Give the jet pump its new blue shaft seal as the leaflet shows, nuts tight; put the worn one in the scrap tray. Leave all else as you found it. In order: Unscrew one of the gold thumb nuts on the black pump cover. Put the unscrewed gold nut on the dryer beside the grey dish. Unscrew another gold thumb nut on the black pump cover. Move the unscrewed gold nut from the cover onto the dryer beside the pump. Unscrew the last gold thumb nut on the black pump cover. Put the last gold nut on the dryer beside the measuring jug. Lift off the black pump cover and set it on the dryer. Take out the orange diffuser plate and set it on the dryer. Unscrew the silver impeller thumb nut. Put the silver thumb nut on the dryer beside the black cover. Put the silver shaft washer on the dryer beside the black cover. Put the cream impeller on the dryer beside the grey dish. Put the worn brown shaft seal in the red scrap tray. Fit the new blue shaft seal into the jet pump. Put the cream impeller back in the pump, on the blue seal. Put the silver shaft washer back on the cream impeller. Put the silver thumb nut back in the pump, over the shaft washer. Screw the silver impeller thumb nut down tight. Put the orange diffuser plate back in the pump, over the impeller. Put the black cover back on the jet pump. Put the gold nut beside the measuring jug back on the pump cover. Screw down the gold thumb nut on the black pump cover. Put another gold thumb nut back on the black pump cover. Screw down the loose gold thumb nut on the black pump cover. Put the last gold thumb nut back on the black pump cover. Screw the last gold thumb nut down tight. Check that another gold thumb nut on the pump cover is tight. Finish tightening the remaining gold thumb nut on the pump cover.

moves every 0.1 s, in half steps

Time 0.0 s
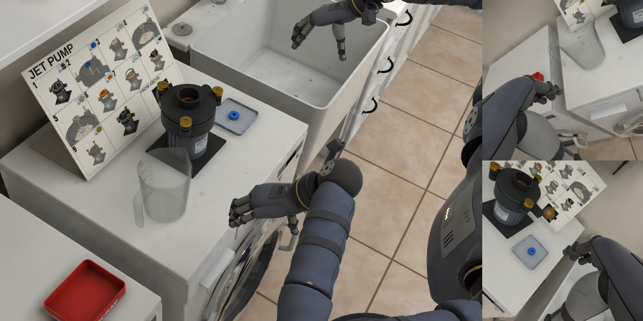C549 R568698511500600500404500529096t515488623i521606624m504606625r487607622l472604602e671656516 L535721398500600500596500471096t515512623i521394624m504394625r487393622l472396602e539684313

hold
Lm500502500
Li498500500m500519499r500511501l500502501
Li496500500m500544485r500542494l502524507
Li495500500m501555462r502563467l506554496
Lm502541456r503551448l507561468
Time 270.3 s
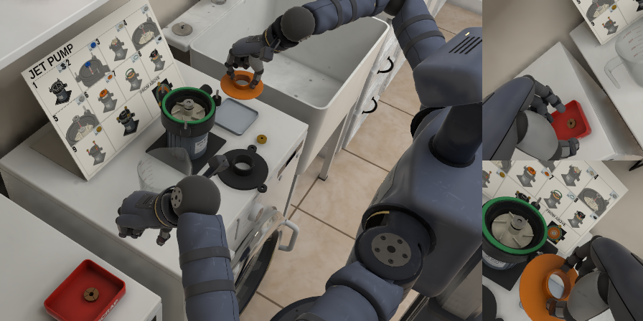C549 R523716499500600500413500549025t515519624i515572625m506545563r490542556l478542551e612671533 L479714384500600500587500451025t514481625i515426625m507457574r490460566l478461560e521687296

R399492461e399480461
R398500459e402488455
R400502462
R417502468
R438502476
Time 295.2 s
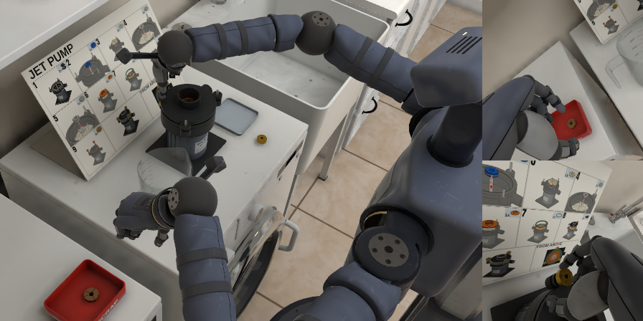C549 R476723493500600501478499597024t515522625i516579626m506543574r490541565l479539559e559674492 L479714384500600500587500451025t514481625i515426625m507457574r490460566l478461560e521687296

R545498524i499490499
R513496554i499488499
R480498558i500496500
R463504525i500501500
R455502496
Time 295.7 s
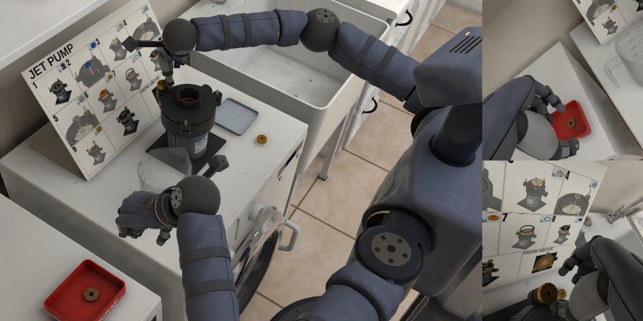C549 R476722502501600500478501597023t507518624i515569625m506543574r490541565l479539559e562675496 L480714384500600500587500451025t514481625i515426625m507457574r490460566l478461560e521687296

R451500492i500502500
R462502475t512508500
R487502446t513514499
R515502444t505508499
R539498477t499501500e516500540
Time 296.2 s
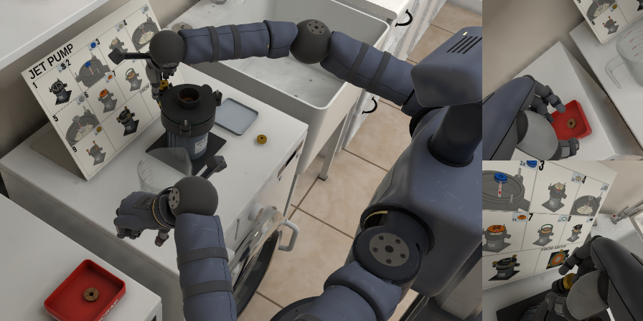C549 R472723492500600500478500597017t518525624i515571625m506543574r490541565l479539559e557676487 L479714384500600500587500451025t514481625i515426625m507457574r490460566l478461560e521687296

R549496505t497498500
R553500513
R540500522i499491499
R512496553i499490499
R480498558i500496499
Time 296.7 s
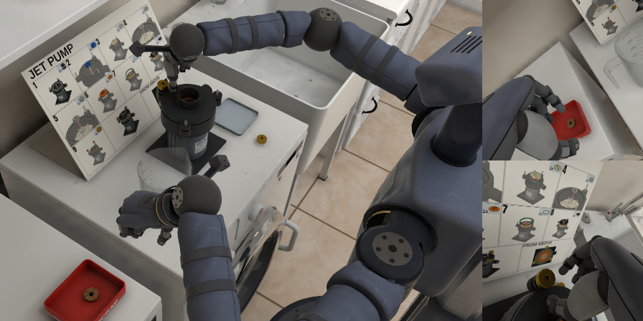C549 R480722501500600500478500598019t515523624i515570625m506543574r490541565l479539559e563676499 L480714384500600500587500451025t514481625i515426625m507457574r490460566l478461560e521686296

R463502525i499500500
R455504496i500501500
R451502492
R461502474t512508501
R486504445t514514500
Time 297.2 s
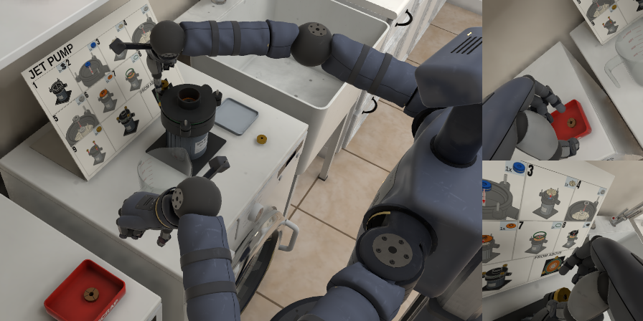C549 R470722497500600500478500597022t515520624i515571625m506543574r490541565l479539559e557678487 L479714383500600500587500451025t514481625i515426625m507457574r490460566l478461560e521686296

R515504444t506508500
R537498478t500501500e520488539
R548496507t497498500
R554498510
R542498521i498492499
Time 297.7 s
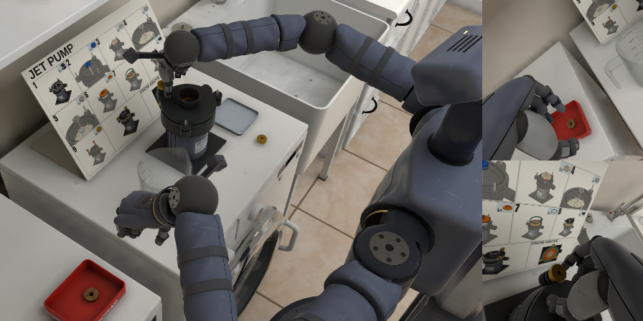C549 R480723494500600500478500597022t516523624i515576626m506543574r490541565l479539559e561676496 L479714384500600500587500451025t514481625i515426625m507457574r490460566l478461560e521686296

R512498553i499490499
R482500559i500496500
R464502526i500499500
R456502495i501501500
R449500490i500501500
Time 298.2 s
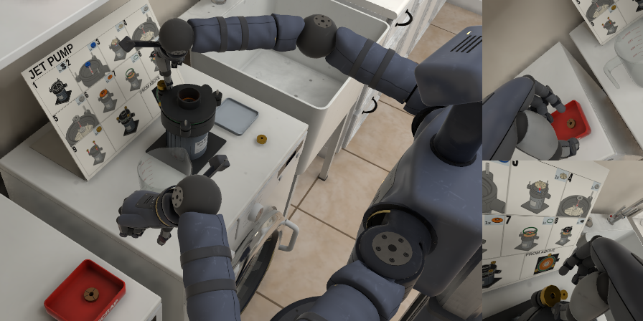C549 R474722501501600499478501597028t504514624i515570625m506543574r490541565l479539559e560677494 L480714384500600500587500451025t514481625i515426625m507457574r490460566l478461560e521686296

R461502474t512507501
R486502445t515514500
R514504442t507509499e506492506
R536498477t500501500e520486536
R549496505t497498500
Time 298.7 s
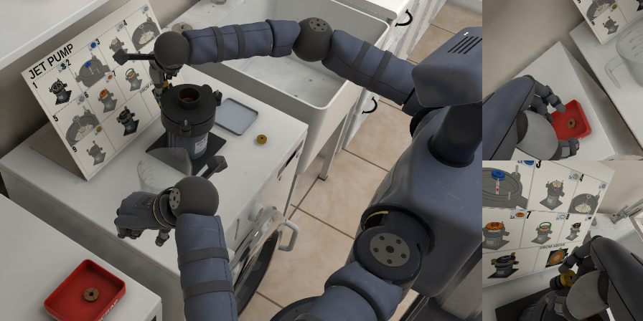C549 R474723492499600500477499597020t518524624i517576626m506543574r490541565l479539559e558677490 L479714384500600500587500451025t514481625i515426625m507457574r490460566l478461560e521687296

R555498511
R540498522t498499500i499491499
R510498554i500490499
R480500558i500496499
R463502525i499500500
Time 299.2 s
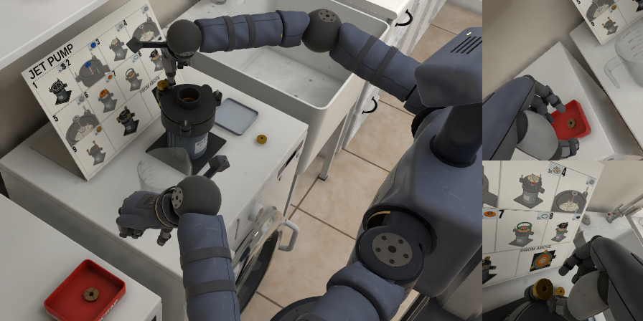C549 R478723502500600500478500598020t512521624i515569625m506543574r490541565l479539559e563677498 L480714384500600500587500451025t514481625i515426625m507457574r490460566l478461560e521687296

R456502495i500501500
R451500492
R460500475t512507500
R486502445t514514500
R517504442
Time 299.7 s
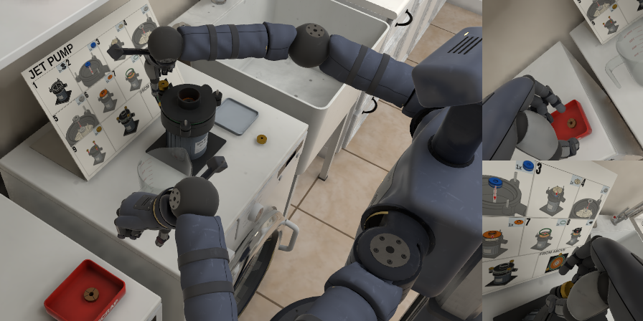C549 R471723493501600500478500597018t517524624i515570625m506543574r490541565l479539559e556678486 L479714384500600500587500451025t514481625i515426625m507457574r490460566l478461560e521687296

R539500477t500501500
R548496507t497498500e530488554
R554498510e534488556
R542500521i498492499e524496543
R512498553i499490499e516500526
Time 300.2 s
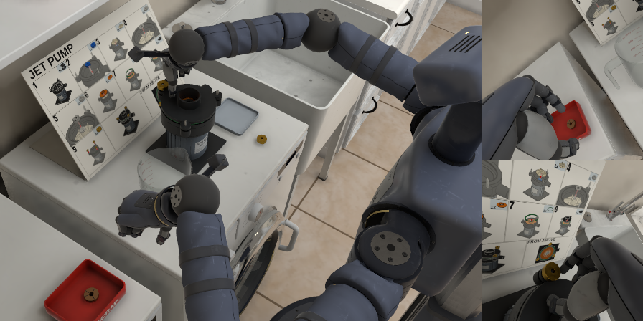C549 R481723496500600500478500597020t515523624i515572625m506543574r490541565l479539559e562676498 L480714384500600500587500451025t514481625i515426625m507457574r490460566l478461560e520687296

R482500559i500496500
R464502526i500499500
R453502495i500501500
R449500490
R461500474t513507501
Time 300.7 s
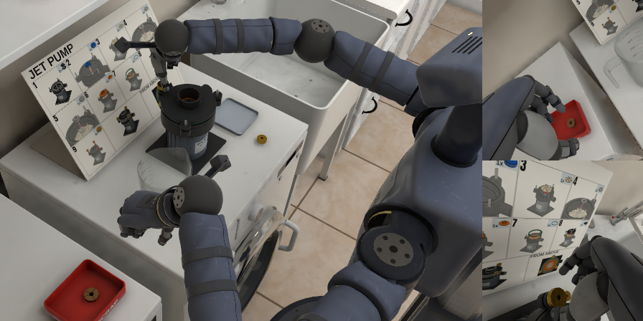C549 R473723501501600499477501597030t504512624i515571625m506543574r490541565l479539559e558678490 L480714384500600500587500451025t514481625i515426625m507457574r490460566l478461560e521687296

R486502445t515513500
R514504442t507509499
R539498477t500501500
R549496505t497499500
R555500511e531490556
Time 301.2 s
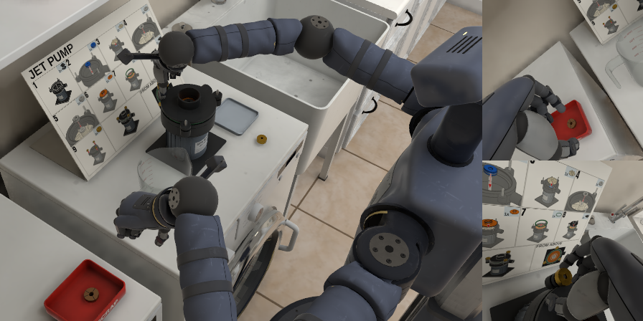C549 R477723494500600501478499597023t516524624i516579626m506543574r490541565l479539559e559677493 L479714384500600500587500451025t514481625i515426625m507457574r490460566l478461560e521687296

R540498522t498499500i498491499e527492543
R510496554i500490499e515500524
R480498558i500496500e499502499
R463504525i501500500
R456502495i500501500
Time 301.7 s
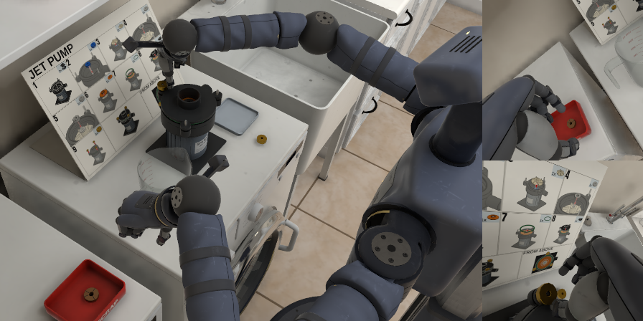C549 R476723502501600500478501598023t506519624i515570625m506543574r490541565l479539559e561677496 L480714384500600500587500451025t514481625i515426625m507457574r490460566l478461560e521686296

R451500492
R455502496t513507501
Rt515513500
R491504505t508513499
Rt500503499
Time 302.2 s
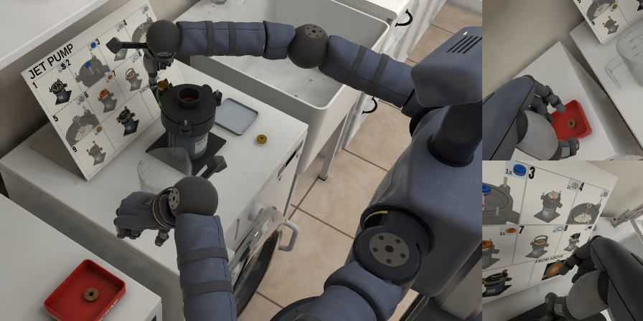C549 R469723501501600500478500598017t519525624i515571625m506543574r490541565l479539559e556678486 L479714384500600500587500451025t514481625i515426625m507457574r490460566l478461560e521687296

Rt497499500
R506498475t496497500
R511500439
R523500440
R536498477
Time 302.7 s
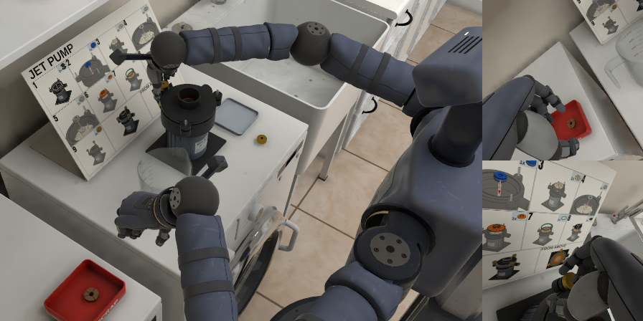C549 R472723492500600500478500597019t515523624i515571625m506543574r490541565l479539559e557678487 L479714384500600500587500451025t514481625i515426625m507457574r490460566l478461560e521687296

R546498508
R555500514e531490556
R547500527i497492499e526492544
R516498554i499489499e516498526
R480498558i500496500
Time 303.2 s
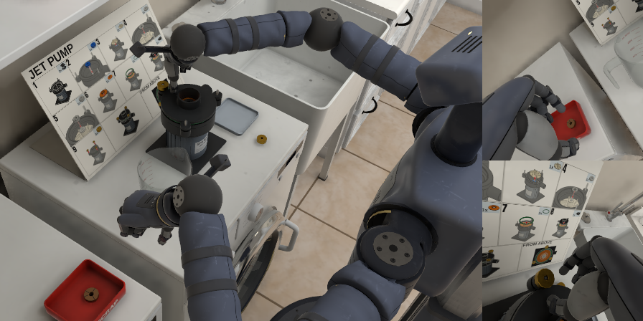C549 R481723499499600500478500597020t515523624i515571625m506543574r490541565l479539559e563676499 L480713384500600500587500451025t514481625i515426625m507457574r490460566l478461560e521686296

R460502525i500499500
R453504495i500501500
R451502492
R461502476t512507501
R487502446t514513500
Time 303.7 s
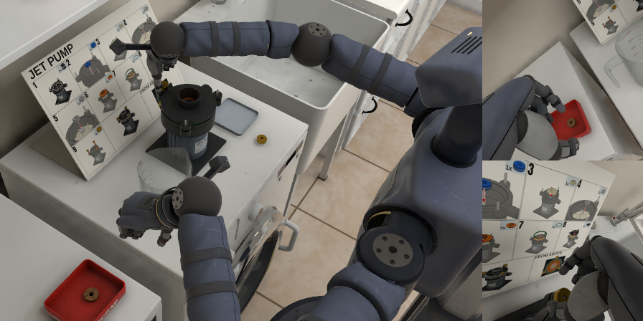C549 R470723498500600500478500598022t515520625i515571625m506543574r490541565l479539559e557678487 L479714383500600500587500451025t514481625i515426625m507457574r490460566l478461560e521686296

R515502444t506509500
R537498478t500502500
R549496505t497499500
R554500510t497498500e534490556
R541500522i498491499
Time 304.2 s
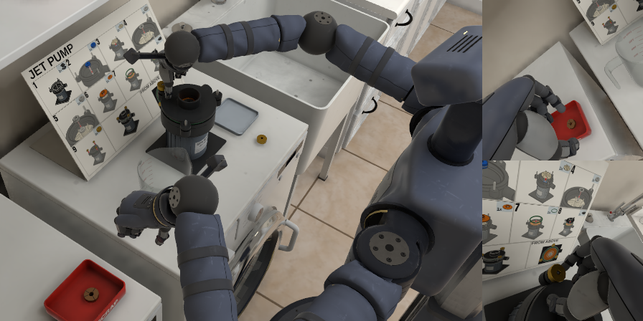C549 R480723494500600500478500597021t515523624i515576626m506543574r490541565l479539559e561677496 L479714384500600500587500451025t514481625i515426625m507457574r490460566l478461560e521687296

R510498554i500490499
R480498558i500496500
R463502525i501500500
R456502495i500501500
R449502490t507503500i500501500
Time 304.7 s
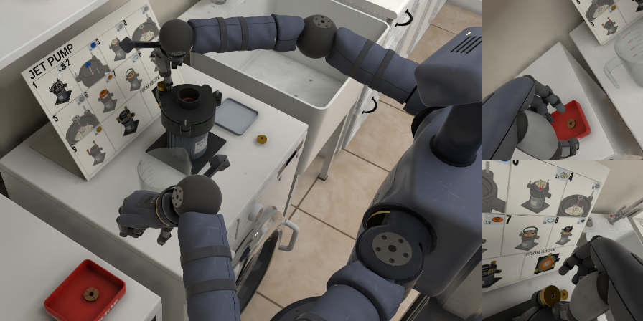C549 R475723501501600499478501597027t504515624i515570625m506543574r490541565l479539559e560678494 L480714384500600500587500451025t514481625i515426625m507457574r490460566l478461560e521687296

R461502474t513506500
R486502445t515513500
R514502442
R537498478t500501500e519488537
R548496507t497499500
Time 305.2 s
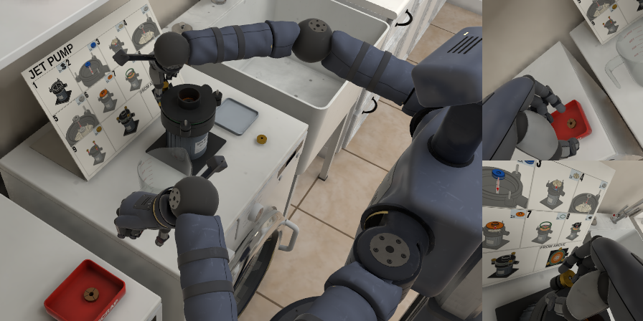C549 R474723492499600500477499597021t518524624i517576626m506543574r490541565l479539559e558677490 L479714384500600500587500451025t514481625i515426625m507457574r490460566l478461560e521687296

R555500511
R542500521i498492499
R512498553i499490499
R480498558i500497499
R463502525
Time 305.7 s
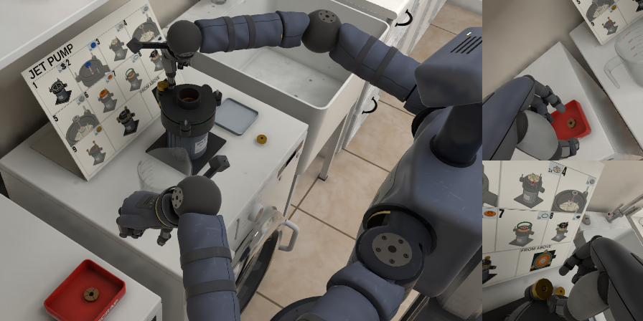C549 R478723502500600500478500598021t512521624i515570625m506543574r490541565l479539559e563677499 L480714384500600500587500451025t514481625i515426625m507457574r490460566l478461560e521687296

R455504496i500501500
R449502490
R455490493t515505501
R469468496t520512501 L493504498
R493454510501498501500t516516500 L494504503
